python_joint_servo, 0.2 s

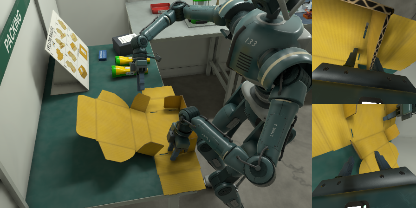R joints 72 53 -85 95 112 -51 26, 493 -137 917, 9 67 -73, -8 74 67, 61. L joints 42 45 -66 117 42 -86 64, 415 172 817, 27 0 -96, 1 100 0, 38. Torso joints 403. Base. Camera 603 864 1737, -13 -73 -67, -98 18 -1
right.servo_j([1.255, 0.921, -1.480, 1.664, 1.946, -0.897, 0.459])
right.gripper.move(0.061)
left.servo_j([0.741, 0.786, -1.154, 2.041, 0.735, -1.502, 1.112])
left.gripper.move(0.038)
torso.move(0.403)
base.move(0.000, 0.000, 0.000)

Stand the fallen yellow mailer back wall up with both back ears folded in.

right.servo_j([1.255, 0.918, -1.479, 1.659, 1.949, -0.899, 0.457])
left.servo_j([0.725, 0.782, -1.167, 2.027, 0.715, -1.481, 1.113])
torso.move(0.402)
